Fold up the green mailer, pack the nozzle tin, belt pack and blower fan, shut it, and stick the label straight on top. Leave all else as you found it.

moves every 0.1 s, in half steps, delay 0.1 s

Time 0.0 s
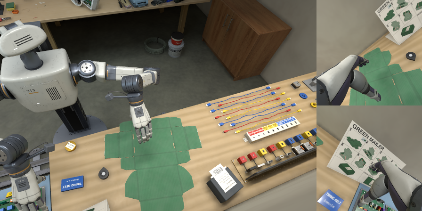C554 R409691285500600500534500406096t515488623i521606624m504606625r487607622l472604602e319661315 L489691353500600500466500594096t515512623i521394624m504394625r487393622l472396602e504691439

hold
R500498500 L500498500
R500492500e500492500 L500492500e500492500
R500482500e500482500 L500482500e500482500
R500474500e500472500 L500474500e500472500
R500466500e500466500 L500466500e500466500
R500458500e500458500 L500458500e500458500
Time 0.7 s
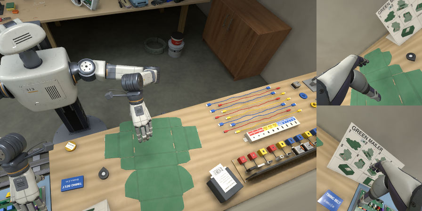C554 R409688285500600500534500406096t515488623i521606624m504606625r487607622l472604602e319658315 L489688353500600500466500594096t515512623i521394624m504394625r487393622l472396602e504689439

R500450500e500452500 L500450500e501454497
R500444500e501448502 L500444500e500452493
R500444500e501450502 L500446500e500454493
R500450500e500454500 L500452500e501454497
R500454500e500454500 L500454500e500454500
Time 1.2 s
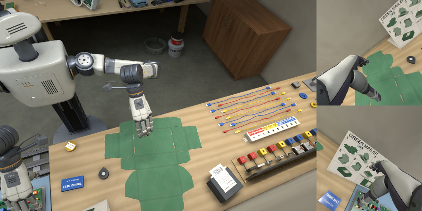C554 R409675285500600500534500406096t515488623i521606624m504606625r487607622l472604602e319644315 L489675353500600500466500594096t515512623i521394624m504394625r487393622l472396602e504675438

R500454500e500454500 L500452500e500452500
R500456500e500454500 L500454500e501454502
R500456500e500456500 L500456500e500456500
R500456500e500456500 L500458500e500456500
R500456500e500456500 L500458500e500456500
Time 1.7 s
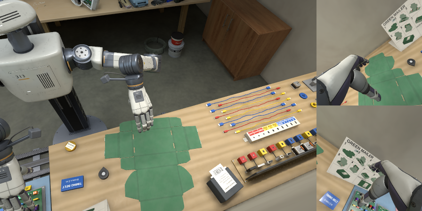C554 R409663285500600500534500406096t515488623i521606624m504606625r487607622l472604602e319633315 L489664353500600500466500594096t515512623i521394624m504394625r487393622l472396602e504664438

R500458500e500458500 L500458500e499456503
R500458500e500458500 L500458500e501456502
R500458500e500458500 L500458500e500458500
R500458500e500458500 L500458500e500458500
R500458500e500458500 L500458500e500458500
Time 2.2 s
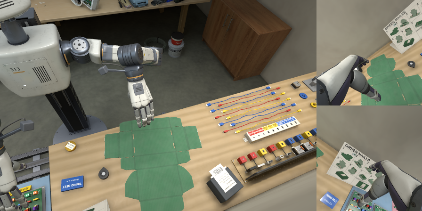C554 R409653285500600500534500406096t515488623i521606624m504606625r487607622l472604602e319622315 L489653353500600500466500594096t515512623i521394624m504394625r487393622l472396602e504654438

R500458500e500458500 L500458500e500460500
R500458500e500456500 L500458500e500458500
R500458500e499458498 L500458500e500456500
R500452500e500454500 L500452500e500452500
R500454500e500454500 L500452500e500454500
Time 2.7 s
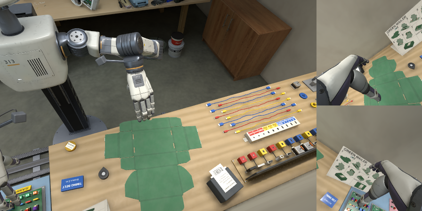C554 R409643285500600500534500406096t515488623i521606624m504606625r487607622l472604602e319614315 L489644353500600500466500594096t515512623i521394624m504394625r487393622l472396602e504645438

R500454500e500454500 L500454500e500454500
R500456500e500454500 L500456500e501454502
R500454500e500454500 L500456500e500454500
R500456500e500456500 L500456500e501456502
R500456500e500458500 L500456500e500458500
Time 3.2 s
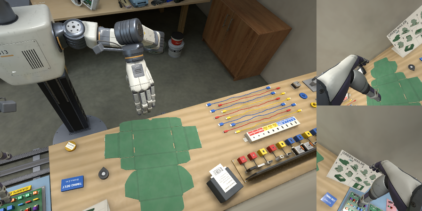C554 R409631285500600500534500406096t515488623i521606624m504606625r487607622l472604602e319600315 L489631353500600500466500594096t515512623i521394624m504394625r487393622l472396602e504632438

R500460500e500458500 L500458500e500458500
R500458500e500458500 L500458500e500458500
R500458500e500458500 L500460500e500458500
R500458500e500458500 L500460500e500458500
R500462500e499458498 L500460500e499458503
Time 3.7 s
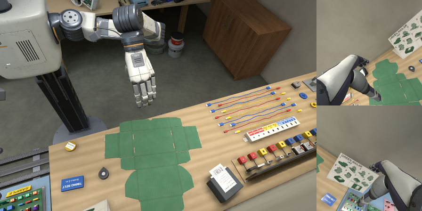C554 R409622285500600500534500406096t515488623i521606624m504606625r487607622l472604602e319592315 L489622353500600500466500594096t515512623i521394624m504394625r487393622l472396602e504623438

R500466500e498460497 L500464500e499454510
R500474500e498468497 L500472500e499462510
R500482500e499480498 L500484500e503476508
Re498492501
L500498500
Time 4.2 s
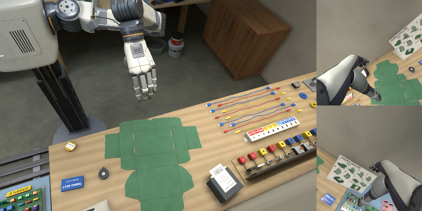C554 R409614285500600500534500406096t515488623i521606624m504606625r487607622l472604602e319583315 L489614353500600500466500594096t515512623i521394624m504394625r487393622l472396602e504614440

hold
hold
hold
hold
L500498500 B500504500
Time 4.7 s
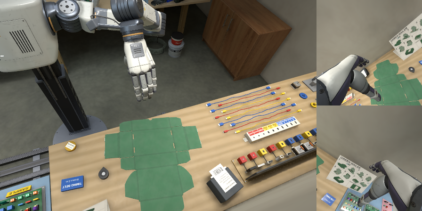C554 R409614285500600500534500406096t515488623i521606624m504606625r487607622l472604602e319583315 L489614353500600500466500594096t515512623i521394624m504394625r487393622l472396602e504614439

B500513500
B500524500
B500534500
B500543501
B500551501
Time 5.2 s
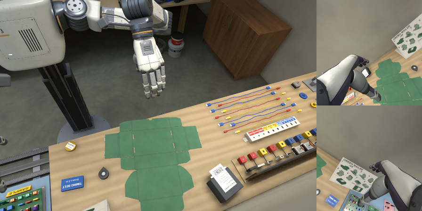C554 R418614288500600500534500406096t515488623i521606624m504606625r487607622l472604602e326583318 L498614356500600500466500594096t515512623i521394624m504394625r487393622l472396602e512614442

R504500502 B500558501
B500563500
B500567500
B500570501
B500572501
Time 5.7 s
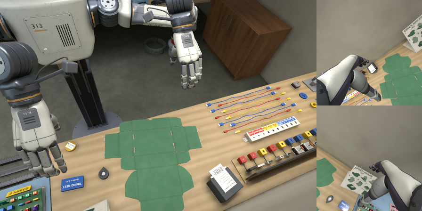C554 R452614300500600500535500406096t515488623i521606624m504606625r487607622l472604602e362583330 L532614369500600500465500594096t515512623i521394624m504394625r487393622l472396602e547614456

B500572501
B500569501
B500566501
B500562500
B501556500
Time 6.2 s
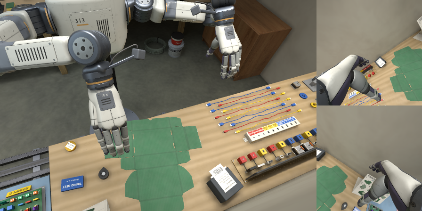C554 R484614312500600500535500406096t515488623i521606624m504606625r487607622l472604602e390583341 L564614381500600500465500594096t515512623i521394624m504394625r487393622l472396602e574614466

B501548501
B500540501
B500530500
B500520500
B500509500
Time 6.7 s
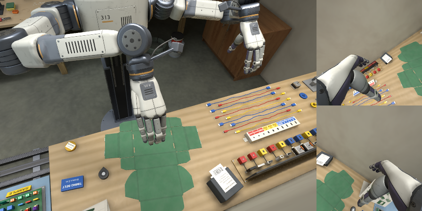C554 R505614320500600500535500406096t515488623i521606624m504606625r487607622l472604602e414583349 L585614389499600500465500594096t515512623i521394624m504394625r487393622l472396602e598614475

hold
hold
hold
hold
hold
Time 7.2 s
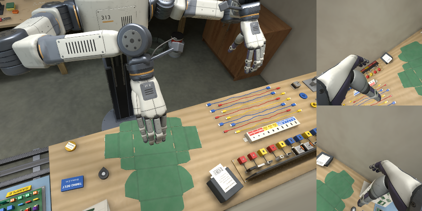C554 R504614319500600500535500406096t515488623i521606624m504606625r487607622l472604602e414583349 L584614389500600500465500594096t515512623i521394624m504394625r487393622l472396602e599614475

hold
hold
hold
hold
hold
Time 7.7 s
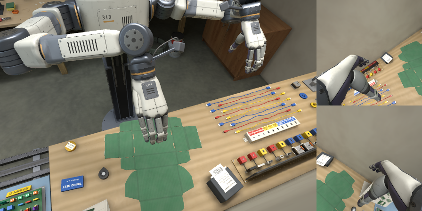C554 R505614320500600500535500406096t515488623i521606624m504606625r487607622l472604602e414583349 L585614389500600500465500594096t515512623i521394624m504394625r487393622l472396602e599614475

hold
R503502501
R506506506504500495500
R514512510510502489500
R522520517515502483500e498512497
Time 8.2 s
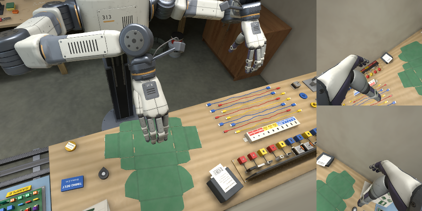C554 R506614321502600501535501406096t515488623i521606624m504606625r487607622l472604602e414584349 L585614389500600500465500594096t515512623i521394624m504394625r487393622l472396602e599614475

R532526525523504476500e497518495
R541532535530506469500e494522494
R549534544539508464500e493530493
R555534553547510458500e495536492
R559528560556516453500e487542491
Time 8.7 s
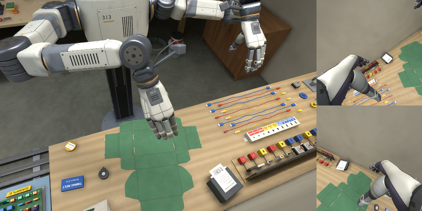C554 R516621329526593524532515407096t515488623i521606624m504606625r487607622l472604602e414589348 L585614389500600500465500594096t515512623i521394624m504394625r487393622l472396602e599614475

R559522564565520449500e487548491
R559512567576526447500e486552492
R558500565587530447500e484558494
R552488560597534448500e485560495
R544476543608538450500e482564497
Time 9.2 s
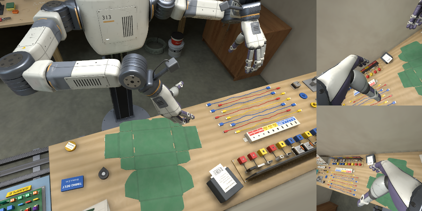C554 R534622348570537560530561427096t515488623i521606624m504606625r487607622l472604602e410603346 L585614389500600500465500594096t515512623i521394624m504394625r487393622l472396602e599614475

R535468525619542453500e481570500
R524464504628544455500e481572503
R512472481636544457500e480572506
R498482456644546461500
R485498431649546463500
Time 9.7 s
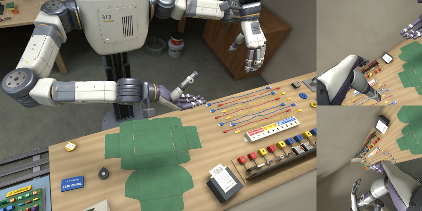C554 R540612348587459529544590494096t515488623i521606624m504606625r487607622l472604602e407616346 L585614389500600500465500594096t515512623i521394624m504394625r487393622l472396602e599614475

R471522417652546463500
R459552405655548464500
R446580404655548464500e472566523
R434608407652550463500
R424634418649554463500e470564528
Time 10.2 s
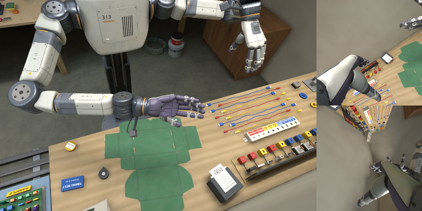C554 R530623323563462432578529556096t515488623i521606624m504606625r487607622l472604602e400633350 L585614389500600500465500594096t515512623i521394624m504394625r487393622l472396602e599614475

R416656437645558463500e470562531
R409666461634560465500e470554531
R403676485626564468500e469552534
R400674506617568471500e471548533
R398668529608570477500e474544533
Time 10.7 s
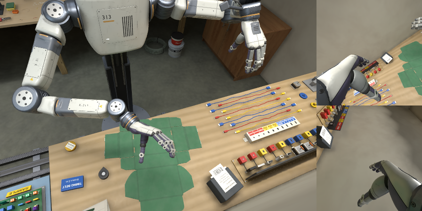C554 R506665311520549416591459498096t515488623i521606624m504606625r487607622l472604602e392648358 L585614389500600500465500594096t515512623i521394624m504394625r487393622l472396602e599614475

R400658547597572481500e474540533
R400646563587572488500e475534532
R404630573576570492500e477532531
R410608575566564499500e478526528
R416590577558560501500e481524526
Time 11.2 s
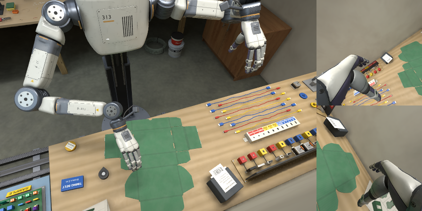C554 R481704327495595470561479424096t515488623i521606624m504606625r487607622l472604602e385658366 L585614389500600500465500594096t515512623i521394624m504394625r487393622l472396602e599614475

R424574574548554505500e482518523
R433560571539546506500e485516521
R444546561531540509500e489512516
R454534550525532510500e491512513
R465524539519524507500e495508510
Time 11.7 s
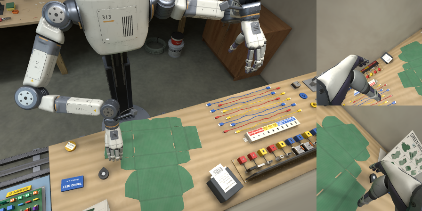C554 R463721347486598512521514403096t515488623i521606624m504606625r487607622l472604602e380663373 L585614389500600500465500594096t515512623i521394624m504394625r487393622l472396602e599614475

R477516527513516506500e495506508
R488508515507510503500e498502504
hold
R499500503
hold
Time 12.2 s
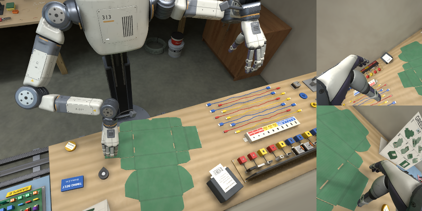C554 R459723351485597519513521403096t515488623i521606624m504606625r487607622l472604602e380664374 L585614389500600500465500594096t515512623i521394624m504394625r487393622l472396602e599614475

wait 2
L501504497
L502516485500502500500
L503536467502504499500
L505564447504506500500e497538462
L506594430506506498500e492556446
L503624418508508497500e486574445
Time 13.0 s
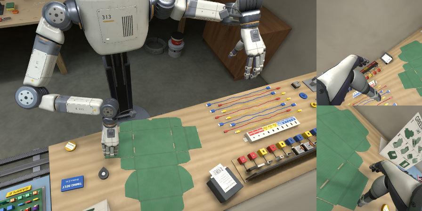C554 R459723351485597519513521403096t515488623i521606624m504606625r487607622l472604602e380664374 L585623382500600502468498595096t515512623i521394624m504394625r487393622l472396602e598621469

L494654416508510495500e476588444
L483678421510512494500e465604449
L471698431511512495500e452616454
L460708445511512495500e441622466
L451708464510510496500e432620482
